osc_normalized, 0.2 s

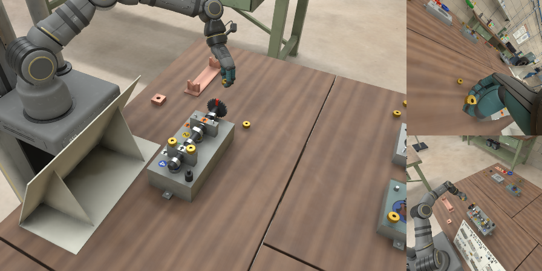R 473 349 969, 0 1 -100, 76 -65 0, 18, tips 13 24 104, 18 54 105, 4 54 106. Base. Camera 836 -501 1635, -33 63 -70, 88 47 0

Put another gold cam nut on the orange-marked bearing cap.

[-0.011, -0.250, 0.147, 0.000, 0.000, 0.000, 0.92, 0.000, 0.000, 0.000, 0.000, 0.000, 0.000, 0.000, 0.000, 0.000, 0.000, 0.000, 0.000]
